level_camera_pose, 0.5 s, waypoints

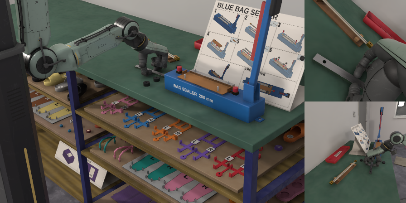R -33 798 1770, 4 100 3, 73 -5 68, 5, tips 22 38 128, 25 71 130, 8 54 76, -14 51 67. Base. Camera 795, -2 46 89, 100 5 0
R492700692504600503573495568005t500500500i500500500m500500500r500500500 B500500500

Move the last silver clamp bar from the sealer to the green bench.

R493692690504600503573495568013t500496501i498507500m500498512r500498511
